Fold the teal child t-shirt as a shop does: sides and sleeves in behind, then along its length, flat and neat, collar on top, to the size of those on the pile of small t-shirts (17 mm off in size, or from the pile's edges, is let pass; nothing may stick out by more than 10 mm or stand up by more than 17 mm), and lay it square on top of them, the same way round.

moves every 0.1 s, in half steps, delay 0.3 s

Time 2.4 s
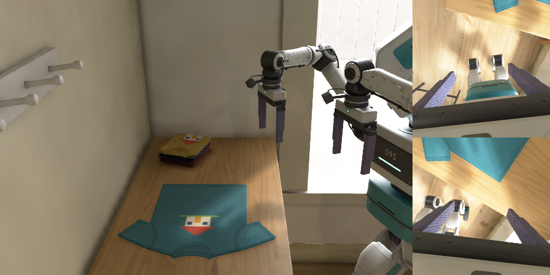C523 R554660617500600500469500595128e609604668 L601649537500600500469500595128e639596474

hold
R500496500 L500496500
R500484500e500484500 L500484500e500484500
R500470500e500468500 L500470500e500468500
R500460500e500460500 L500460500e500460500
R500450500e501458498 L500450500e501458502
R500450500e501456498 L500450500e501458502
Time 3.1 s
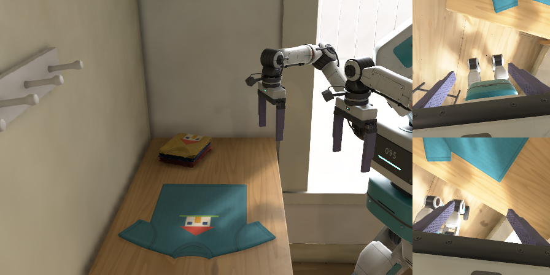C523 R554657617500600500469500595128e609603668 L600646537500600500469500595128e639595474

R500458500e500458500 L500458500e500460500
R500462500e500460500 L500462500e500460500
R500462500e500460500 L500462500e500460500
R500462500e500460500 L500462500e500460500
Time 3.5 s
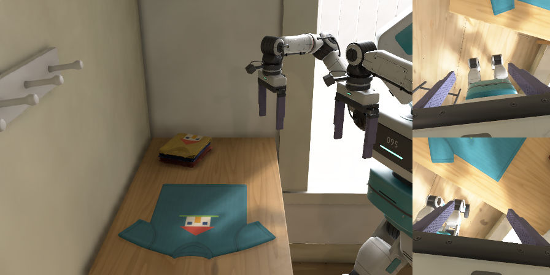C523 R554647617500600500469500595128e609594667 L601636537500600500469500595128e639585475

R500462500e500462500 L500462500e500460500
R500462500e500462500 L500462500e500462500
R500462500e500462500 L500462500e500462500
R500468500e499464502 L500468500e499462498
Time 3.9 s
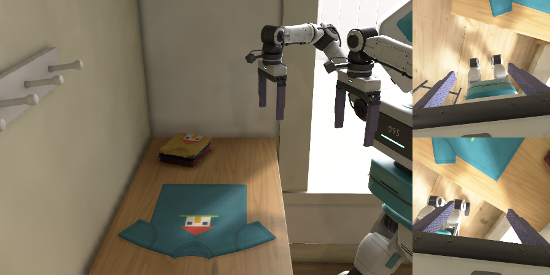C523 R554638617500600500469500595128e609585667 L601627537500600500469500595128e639576475

R500480500e499470504 L500480500e499468496
Re499486502
hold
hold
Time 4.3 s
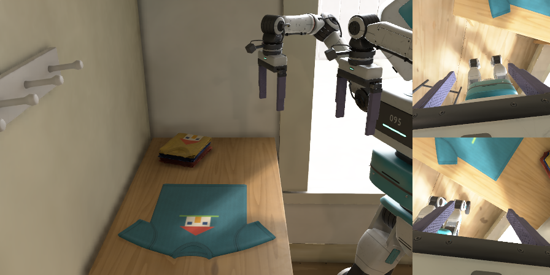C523 R554630617500600500469500595128e609576667 L601619537500600500469500595128e639568475

hold
hold
B500500498
B501500492
B502500482
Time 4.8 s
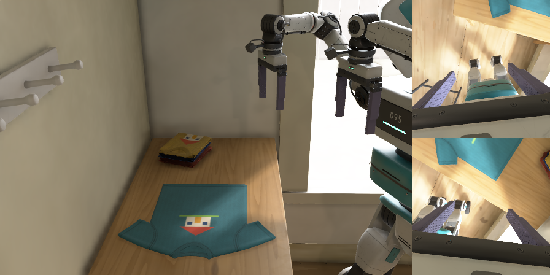C523 R554630617500600500469500595128e608574668 L601619537500600500469500595128e639566474

B502500472
R501500502 B503500462
B504500452
R501500502 B504500444
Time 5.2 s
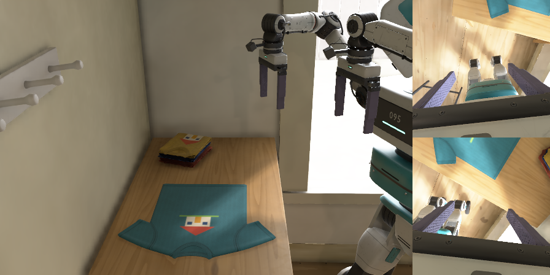C523 R555630620500600500471500596128e611574669 L599619539500600500471500596128e636566475

R501500502 L499500502 B505500438
B506499432
B506499428
B506500425
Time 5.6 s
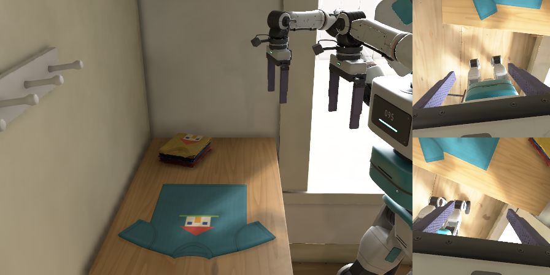C523 R563630636500600500485500599128e625575677 L595619549500600500485500599128e622566481

B506500423
B506499423
B506499425
R501500502 B506500428
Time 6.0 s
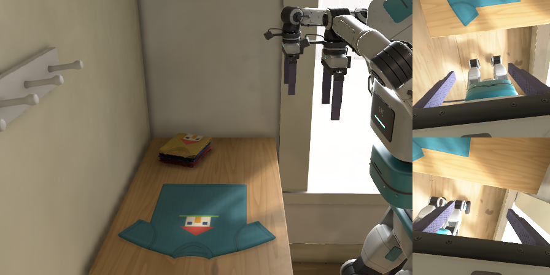C523 R578630658500600500508500600128e648575684 L590619566500600500508500600128e602566493

B505500432
B505500437
B504500444
B504500453
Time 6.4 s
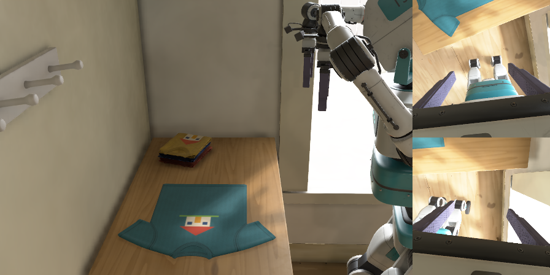C523 R600630677500600500531500595128e674575686 L590619585500600500531500595128e584566511

R499500498 B503499462
R498500499 B502500471
B502500481
L499500498 B501500492
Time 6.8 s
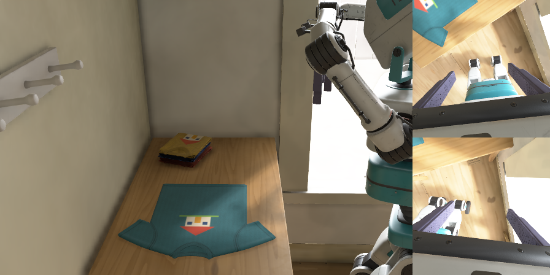C523 R619630687500600500547500588128e693575683 L593619598500600500547500588128e574566527

R498500499 L497500497 B505500505
B514500519
B526501533
R492502502 B536502547
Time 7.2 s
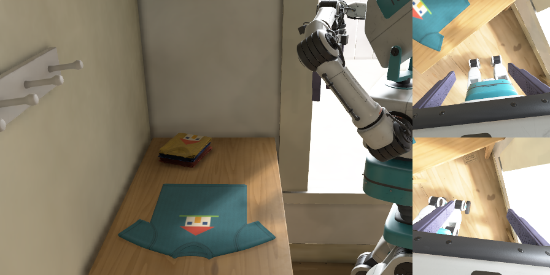C523 R626630690500600500552500585128e699575681 L594619603500600500552500585128e571566533

B544502557
L498500499 B550502565
R498500499 B553503569
B553504569
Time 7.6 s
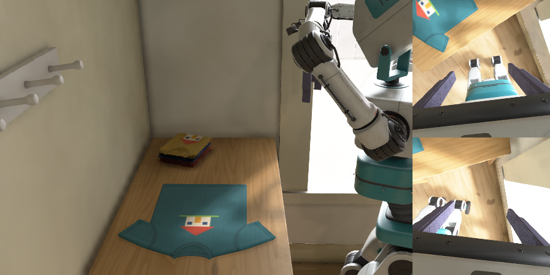C523 R605630691500600500544500590128e679574689 L582619601500600500544500590128e566566529

B550504565
B544503559
B537502549
R504498501 B528501537
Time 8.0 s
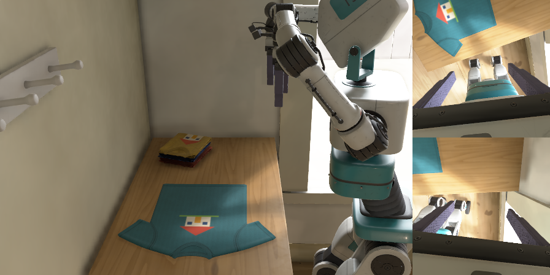C523 R559630686500600500524500597128e632574700 L556619594500600500524500597128e555566520

B517500522
B506500508
R507498502 L505498503
hold
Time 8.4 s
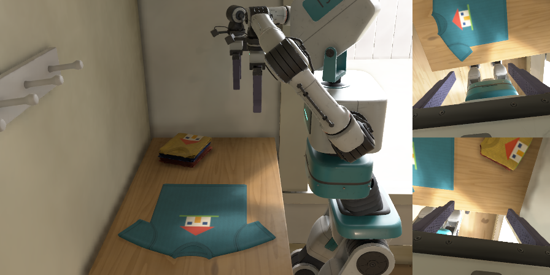C523 R526630676501600500509500600128e596574701 L537619584500600500509500600128e548566511

hold
hold
hold
hold
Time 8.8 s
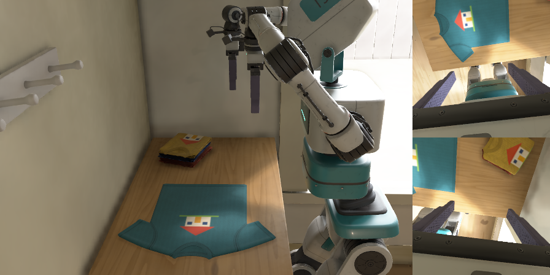C523 R524630675500600500508500600128e594574701 L537619584500600500508500600128e548566511

hold
R499500502
R498500507499504502500
R498502515495506505500
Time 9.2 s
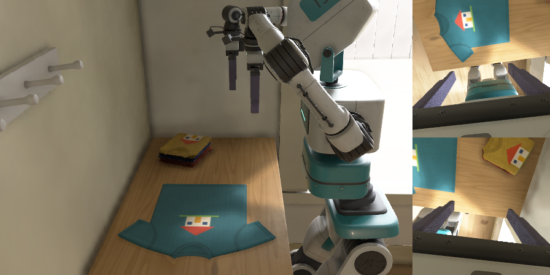C523 R524630675500600500508500600128e594574701 L536619584500600500508500600128e548566511

R496502522494508508500e522512513
R493504529492512510500e526512514
R490504534491514513500e530520519
R490508540488516516500e533526524
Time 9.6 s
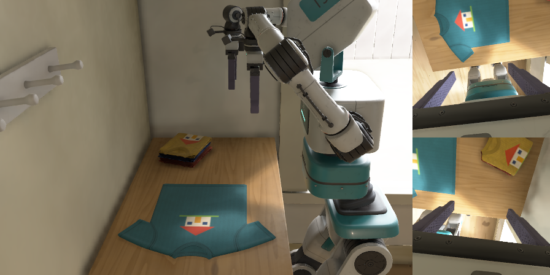C523 R523630678497600498511502599128e595576703 L536619584500600500508500600128e548566511

R489512544486518516500e536534527
R487516545484518517500e535540528
R483522544482518517500e535548528
R479526543480518520500e533556528
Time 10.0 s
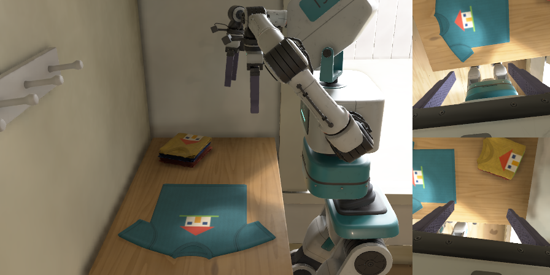C523 R521631686486599490521513597128e602580707 L536619584500600500508500600128e548566511

R475532538479518520500e529564530
R469538529479518520500e522570527
R462544519477516521500e513576525
R454548504474512519500e500578523
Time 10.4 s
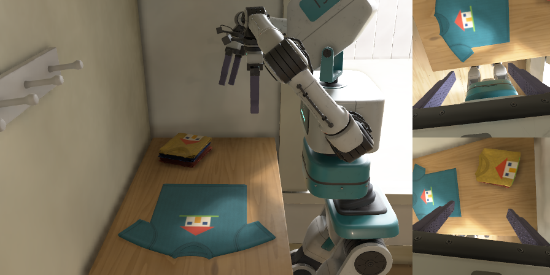C523 R517637696470593478531531590128e609591713 L536619584500600500508500600128e548566511

R445548488474508519500e489580520
R436546472476504519500e475580515
R427542451476502519500e464578512
R422540432478498516500e452576505 Le501500502
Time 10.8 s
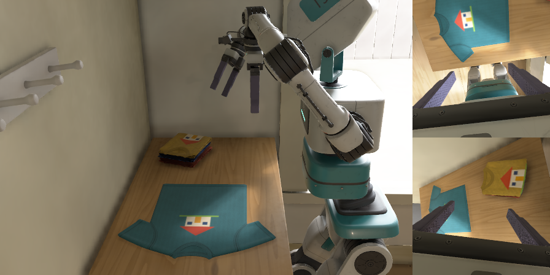C523 R508647698454581465534553578128e612608719 L536619584500600500508500600128e548566511

R423534413476496513500e442566499
R424538394473498501500e421560492
R442554391470502481500e417552485
R462562392469508463500e416538479
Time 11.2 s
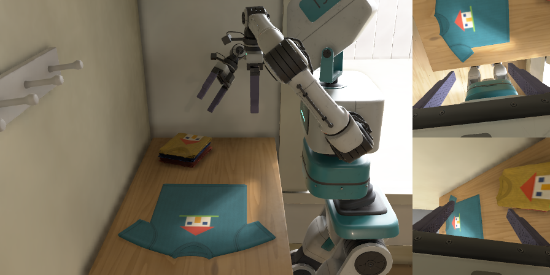C523 R492655687444567452526570567128e605626721 L536619584500600500508500600128e548566511

R479570392473512447500e410524473
R488568394482512441500e404508466
R496564400493512442500e409496462
R503558410501514444500e414484459
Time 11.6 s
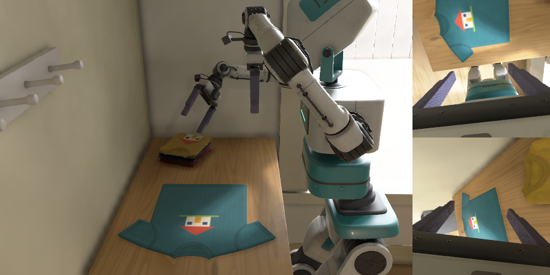C523 R481668662455564438543577548128e586637718 L536619584500600500508500600128e548566511

R506550424511516447500e417476454
R506542438518518454500e425468452
R504536453524520460500e433464450
R502528470528522467500e438460448
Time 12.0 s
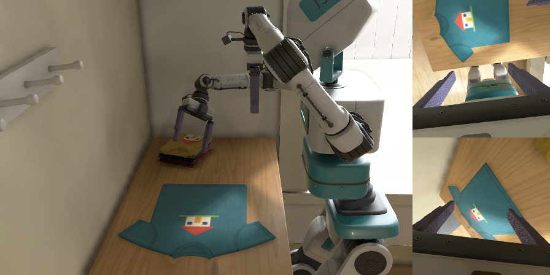C523 R480682640480576439576551539128e565637710 L536619584500600500508500600128e548566511

R500522484532524473500e447456450
R497516495534524478500e458454451
R493508506533524485500e468454457
R491500513531524492500e473454460
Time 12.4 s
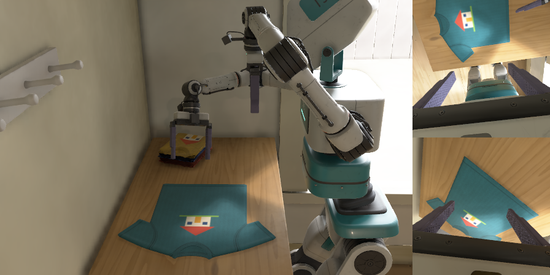C523 R481689631497590457593519532128e550629698 L536619584500600500508500600128e548565511

R490496517529522494500e479456462
R490492517526520497500e482464465
R490490517522518498500e488470472
R490490517519516501500e489476476
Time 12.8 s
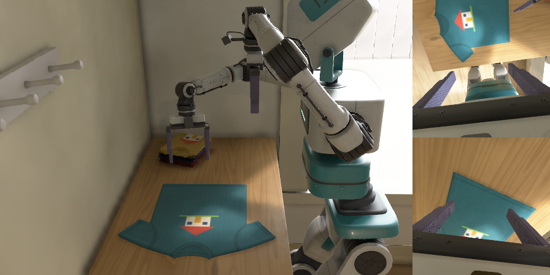C523 R479691633501598481599502517128e541619688 L536619584500600500508500600128e548566511

R492492515515512502500e493480481
R494494510509508502500e497484488
R497496505504504501500e498492494
hold
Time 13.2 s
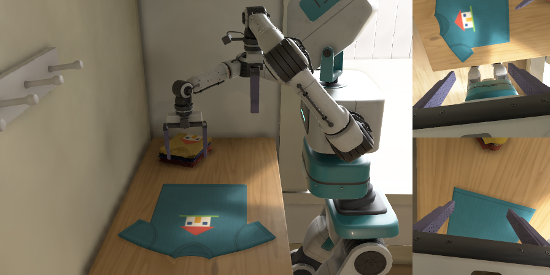C523 R477689637500600497600500503128e538612682 L536619584500600500508500600128e548566511

hold
R500502500500500500460 L490504494500496500460
R500504500500500500460 L480508489500492500460
R498508499499500498460 L470512481500486500460
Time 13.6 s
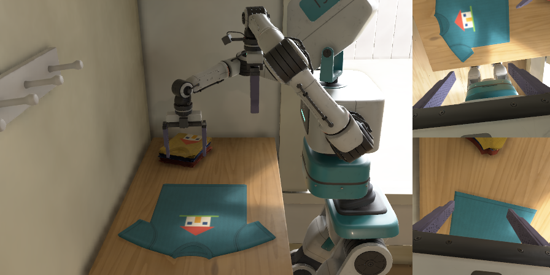C523 R476688638500600500600500500128e538610680 L536619584500600500508500600128e548566511

R498512499 L460516474500482500500
R497514497500500500460 L448524469500478500460
R498516499501502502460 L443528466500474500460
R496516499500502500465 L441530464500472500469e494514477
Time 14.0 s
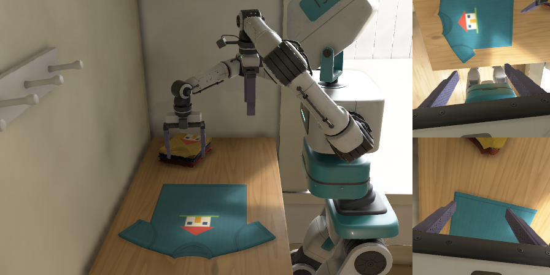C523 R476689638500600500600500500109e537611679 L531621581500600500499500600101e547567509

R496516499 L443534466500472500500
R495514497500502500500 L446536467501472502500
R495514497 L447538467499472502500
R498516499 L448540469498474501500
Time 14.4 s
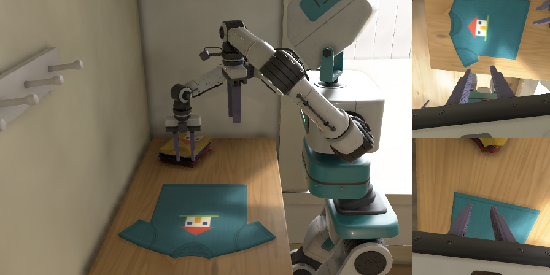C523 R475692637500600500600500500045e537612679 L518627573501600500479500598045e544571504

R498516499 L448540470500474500500
R495516497500502500500 L450542470501472502500e492514488
R495516497 L452544469501472502500e493512489
R498516499 L455546471500472500500
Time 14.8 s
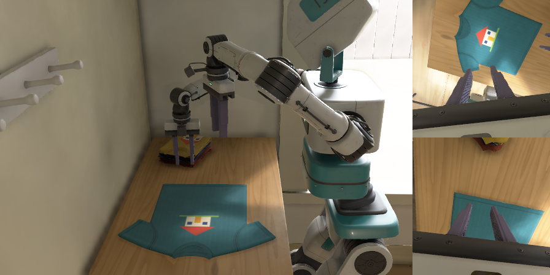C523 R474696637500600500600500499045e536614678 L507636566501600500459500591045e542575500

R498516499 L455548473500472500500
R497514497500502500500 L455548473501474502500
R495514497 L458550474500474500500
R496514499 L460552476498472501500
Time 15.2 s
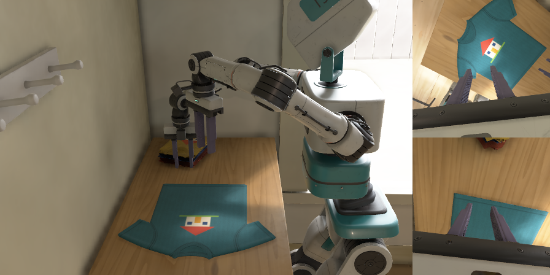C523 R474700636500600500600500498045e535616677 L496646559501600500440500580045e539579497

R496516499500502500500 L461552477499472502500
R497516497 L461552477501472502500
R497516497 L463554477500472500500e486520504
R496516499 L465556478500474500500e487520506
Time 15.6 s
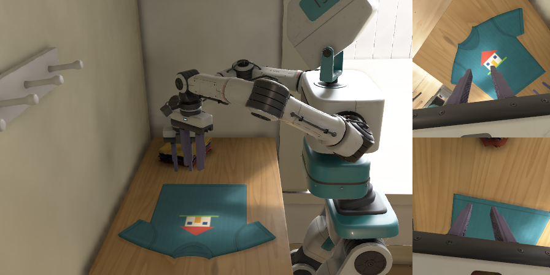C523 R473703636500600500600500497045e534618675 L487658553500600500425500566045e536584496

R496516499500502500500 L466556480501474502500e486524502
R498514499 L468556480501472502500e483526505
R497514497 L470558479500472500500
R496516499 L471560483500474500500e481542499
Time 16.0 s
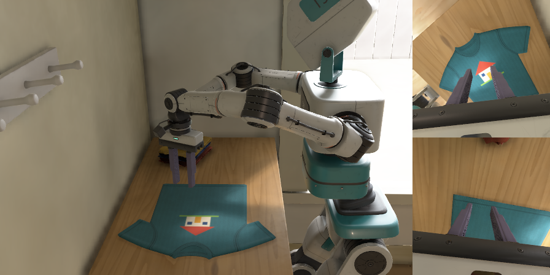C523 R472706635500600500600500496045e533620674 L479670549500600500413500549045e532589497

R496516499500502500500 L471560483501474502500e481546497
R497516497 L472560483501478502500
R497516497 L475562484500482500500
R496516499500502500500 L475568486500486500500
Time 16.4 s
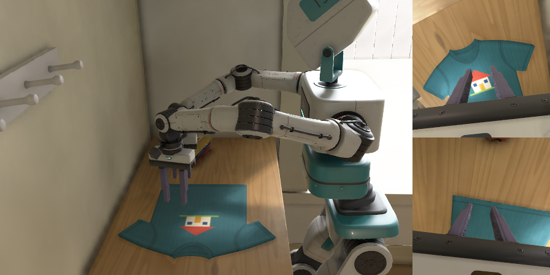C523 R471710635500600500600500495045e533622673 L472683544501600500404501529045e528597498

R496516499 L476572488499490502500
R498514499 L480572487499492502500e486554504
R498512499 L482570488500492500500
R498512499500502500500 L485562492500492500500
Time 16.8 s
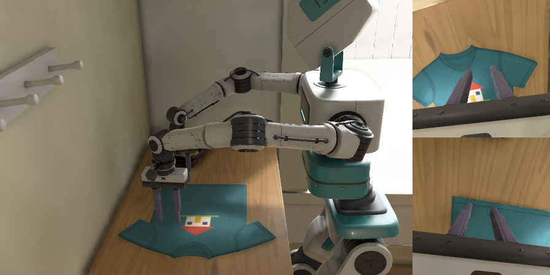C523 R470713635501600500600499493045e532624671 L466698541501600500401501516045e524606499

R498510499 L488548495501494502500
R498506499 L495534495501494502500
R498504499 L497522497
L498510499
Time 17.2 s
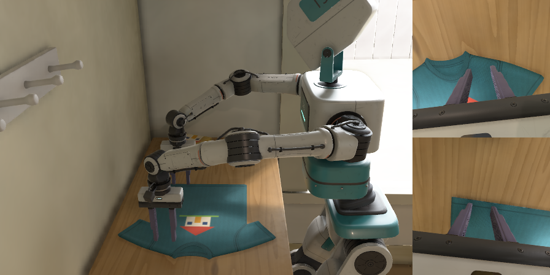C523 R470716634501600500600499492045e532626670 L462713539501600500401501510045e522617501

hold
hold
hold
hold
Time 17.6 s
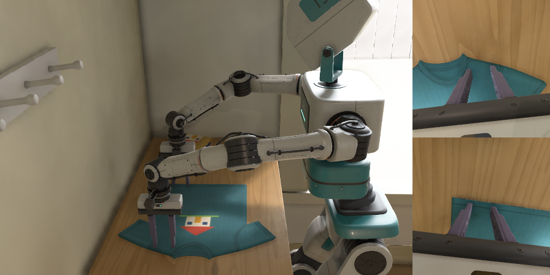C523 R469717634501600500600499492045e531627669 L462717538500600500400500508045e521621502

L500502500
R500504500
R500506500 L500504500
R500508500 L500504500
R500508500 L500504500
R500506500
R500506500 L500502500
